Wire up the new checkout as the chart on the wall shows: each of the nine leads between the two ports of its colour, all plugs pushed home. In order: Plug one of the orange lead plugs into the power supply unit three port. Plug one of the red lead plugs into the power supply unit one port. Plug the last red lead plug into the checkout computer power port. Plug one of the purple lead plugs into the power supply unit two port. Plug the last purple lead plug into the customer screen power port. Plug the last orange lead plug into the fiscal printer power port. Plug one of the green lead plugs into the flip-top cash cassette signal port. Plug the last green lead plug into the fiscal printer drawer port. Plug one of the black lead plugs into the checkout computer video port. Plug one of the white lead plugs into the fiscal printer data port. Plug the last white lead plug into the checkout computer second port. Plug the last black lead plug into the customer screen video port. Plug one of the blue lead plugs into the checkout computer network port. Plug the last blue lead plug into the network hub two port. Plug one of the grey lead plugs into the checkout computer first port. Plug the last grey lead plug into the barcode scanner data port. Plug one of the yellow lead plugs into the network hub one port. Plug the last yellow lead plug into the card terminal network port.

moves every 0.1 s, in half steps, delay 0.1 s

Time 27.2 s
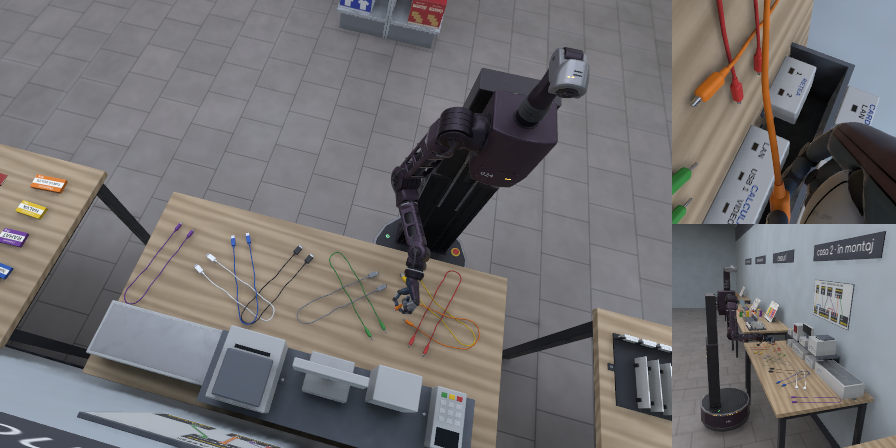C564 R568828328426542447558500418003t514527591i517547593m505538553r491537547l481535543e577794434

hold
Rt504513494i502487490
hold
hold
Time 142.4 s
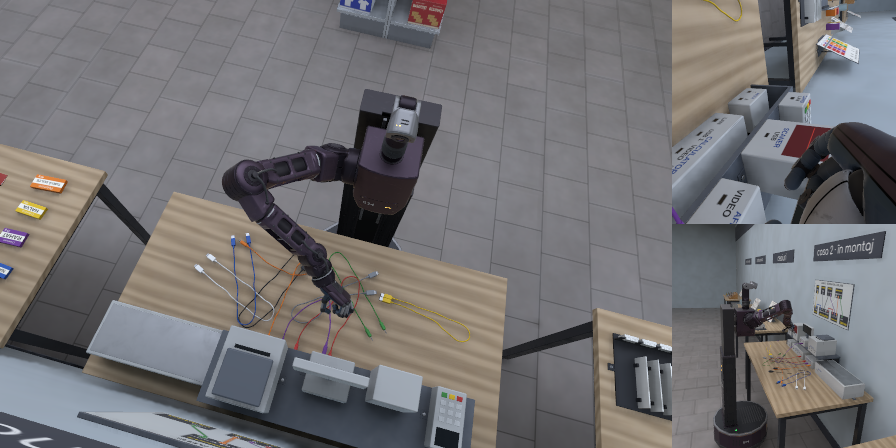C564 R514785312484571432597500476015t514520590i514559591m505537562r492534555l482532550e456713378

B493533499
B490544499
B488553499
B487559499
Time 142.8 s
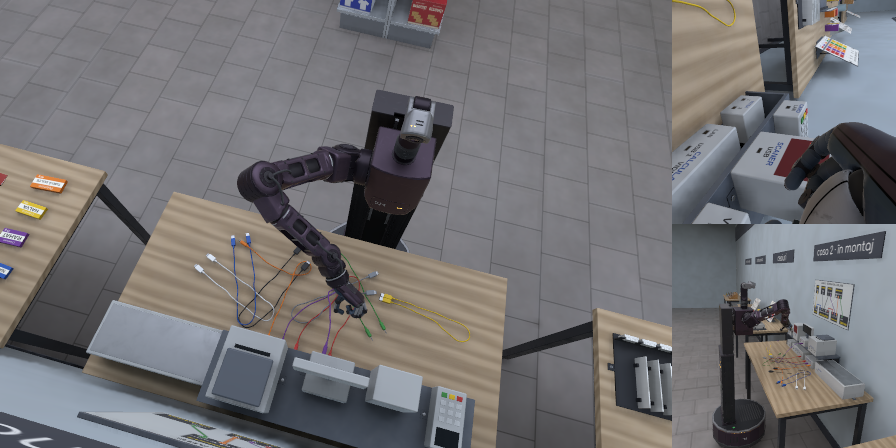C564 R529785312483571432597500476015t514520590i514559591m505537562r492534555l482532550e475713378

B487562499
B487562499
B488558499
B488552499
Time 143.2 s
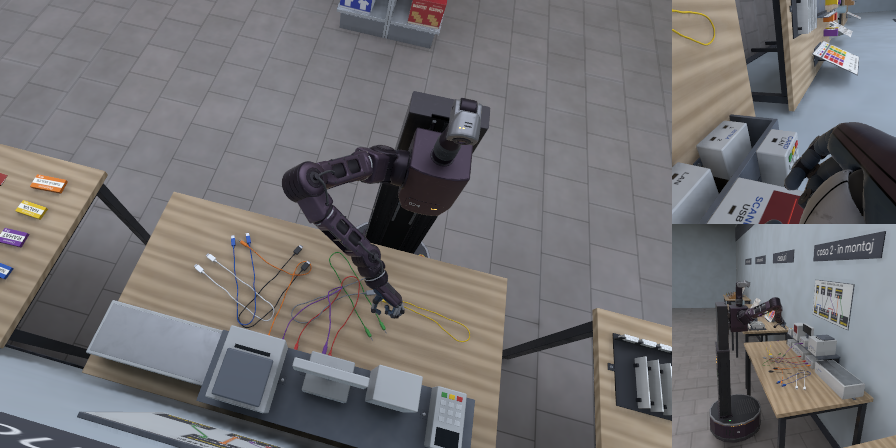C564 R556784312483571432597500476015t514520590i514559591m505537562r492534555l482532550e501713378

B490543500
B493532500
B496519500
R496500500500500500500
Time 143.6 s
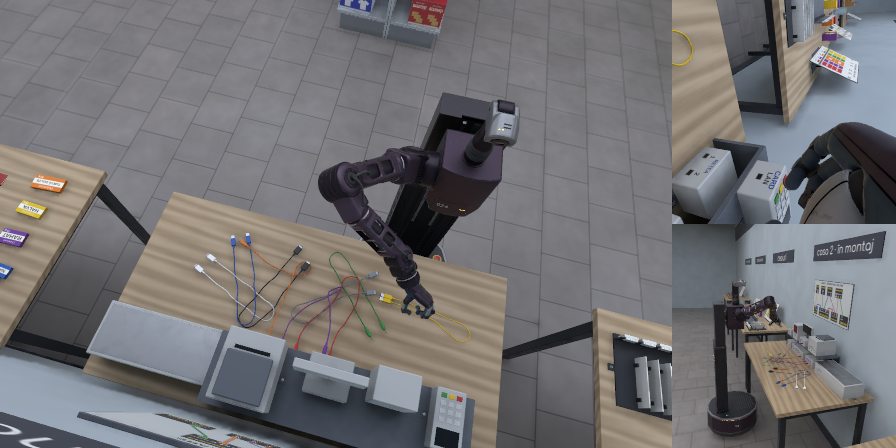C564 R574784312483571432597500476015t514520590i514559591m505537562r492534555l482532550e515713379

hold
hold
hold
hold
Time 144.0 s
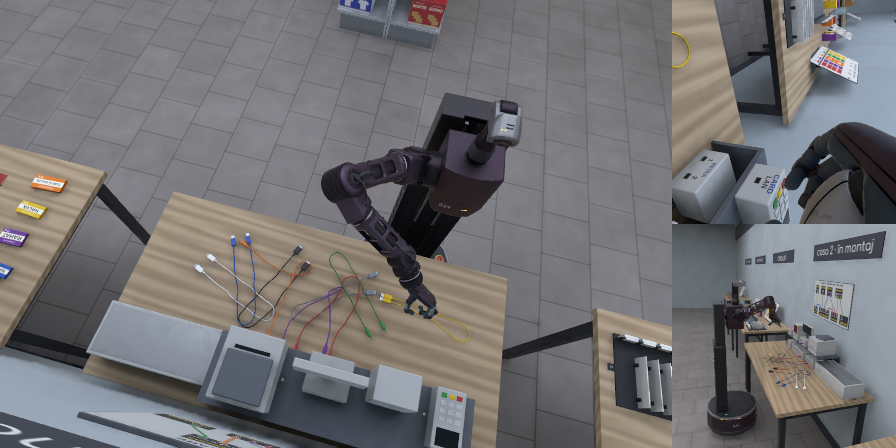C564 R573784312483571432597500476015t514520590i514559591m505537562r492534555l482532550e516713379

hold
hold
hold
R473502518500506500500
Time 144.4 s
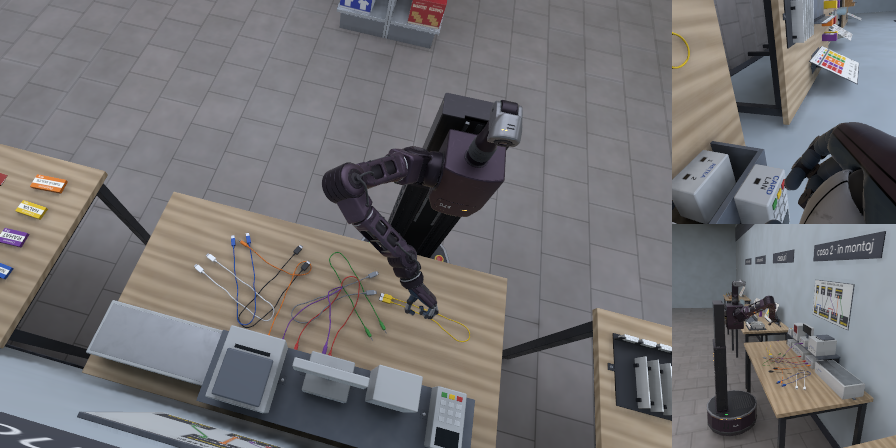C564 R574784312483571432597500476015t514520590i514559591m505537562r492534555l482532550e516713378

R440506537500512500500
R408508555500520500500
R391510566500526500500
R386512569501534502500
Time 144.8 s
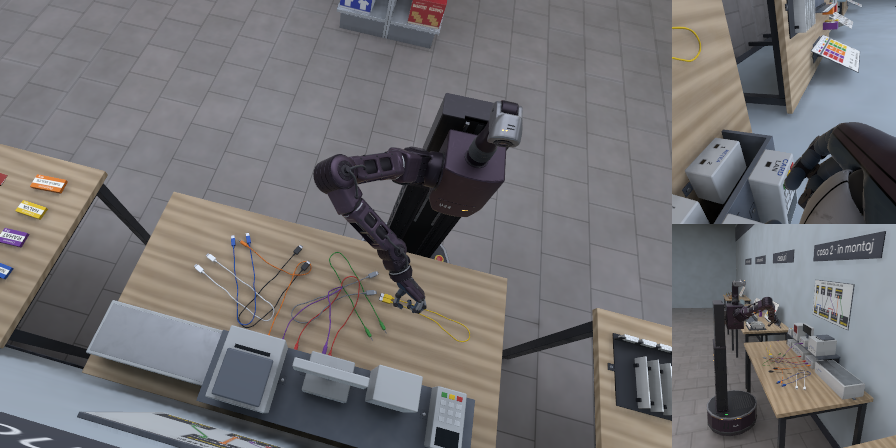C564 R557786321475571434593500464015t514520590i514559591m505537562r492534555l482532550e506715394

R384512570501538502500
R386512569501540502500
R388512568501542502500e484522620
R389512565501544502500e498510607
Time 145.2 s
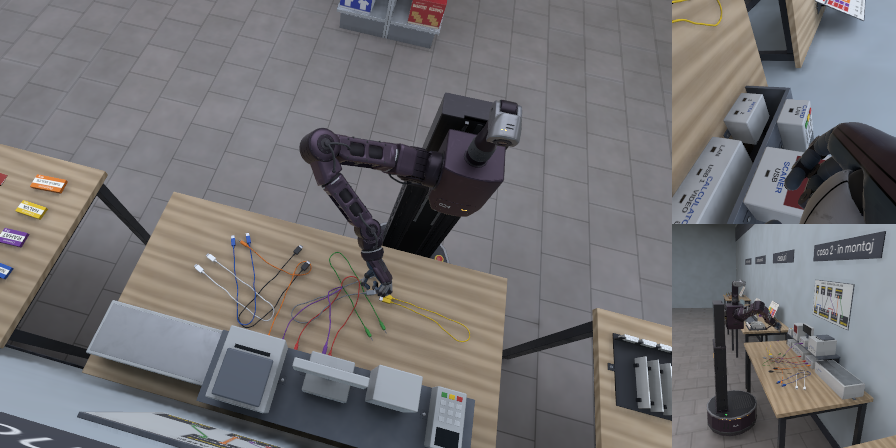C564 R536788333461571441583499444015t514520590i514559591m505537562r492534555l482532550e499721419

R388512564501546502500e509498592
R388512564501548502500e515490581
R386512564501548502500e520486567
R384510563501550502500
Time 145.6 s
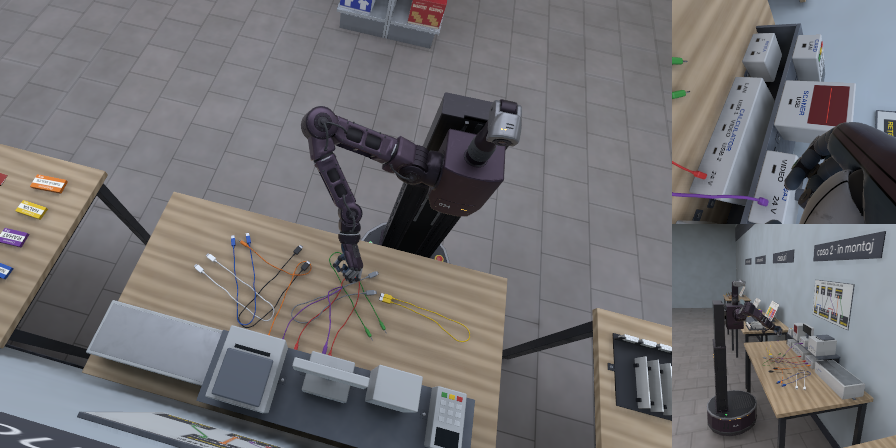C564 R514791346445571455563499422015t514520590i514559591m505537562r492534555l482532550e502721435

R385510563501550502500
R385510563501550502500
R385510563501550502500
R385510563502550504500
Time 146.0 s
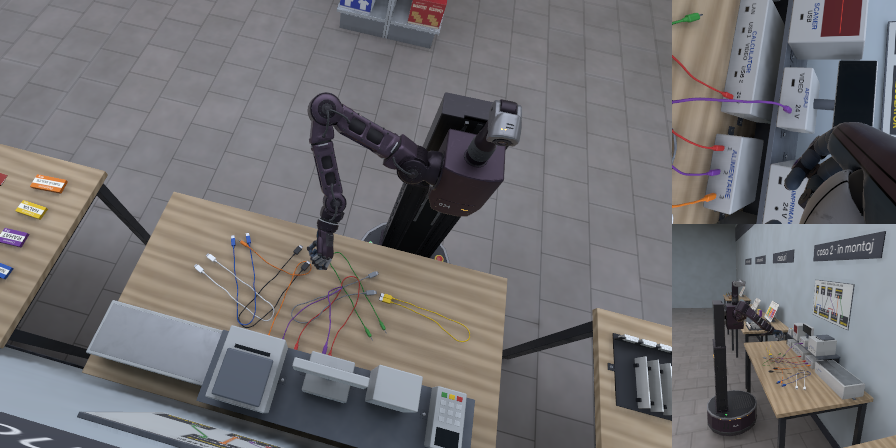C564 R491793359434571475534499406015t514520590i514559591m505537562r492534555l482532550e505719444

R385510563502550504500
R385510563501550502500
R384510563501548502500
R382512564501546502500
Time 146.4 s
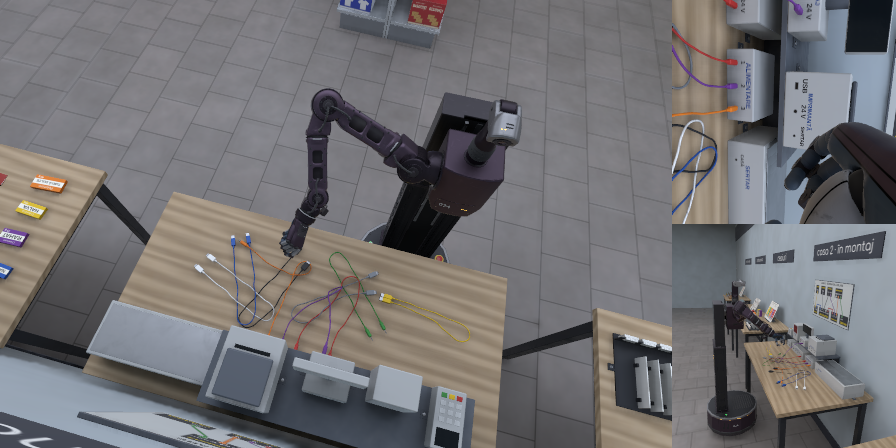C564 R468796372429570498502499400015t514520590i514559591m505537562r492534555l482532550e505720446

R383520562501546502500
R390542558501544502500e477534477
R402568551501542502500
R425598539501538502500
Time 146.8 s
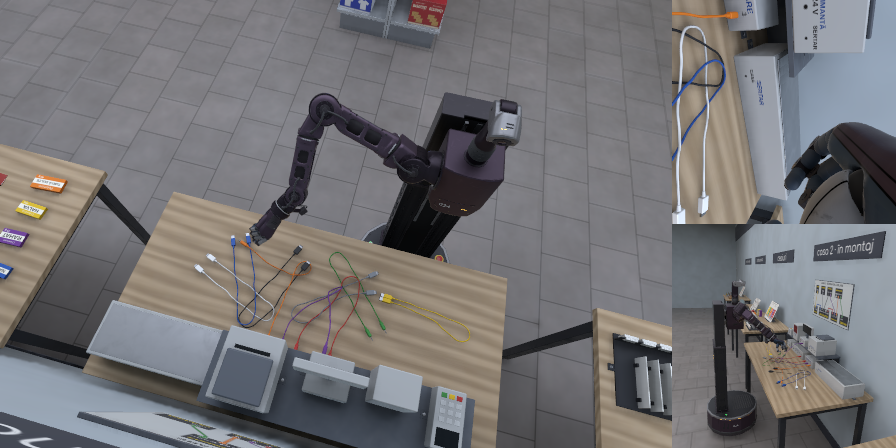C564 R445802385432570519473500404015t514520590i514559591m505537562r492534555l482532550e501726442

R448620527501536502500
R466626517501532502500
R475620513501526502500
R482598510501518502500
